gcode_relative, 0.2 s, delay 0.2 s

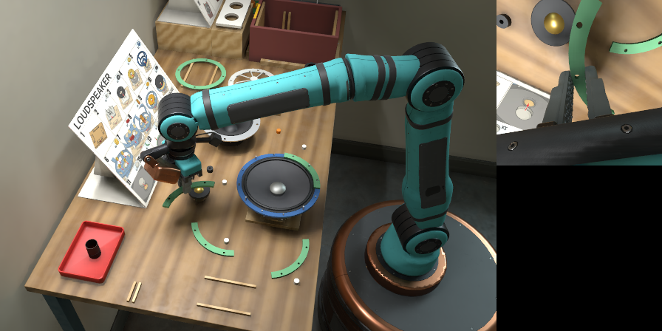R 726 215 921, 0 1 -100, -70 71 0, 15. Base. Camera 448 965 1848, 11 -67 -73, -98 -18 3

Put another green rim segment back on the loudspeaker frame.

G91 G1 X-32.9 Y-27.7 Z7.1 A0.0 B0.0 C0.0 S0.0
